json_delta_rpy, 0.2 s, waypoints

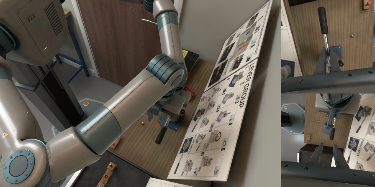R 634 -211 317, 0 0 -100, 98 -20 0, 37. L 683 -83 150, 9 -9 -99, -98 19 -11, 13. Base. Camera 661 -497 903, -16 54 -83, 96 29 0

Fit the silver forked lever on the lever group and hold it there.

{"right": {"position": {"x": -0.1, "y": 0.0, "z": 0.4}, "rotation": {"roll": 0.0, "pitch": 0.0, "yaw": 0.1}}, "left": {"position": {"x": -1.6, "y": 0.3, "z": -5.5}, "rotation": {"roll": 0.1, "pitch": 0.1, "yaw": 0.0}, "grip": 0.00}}
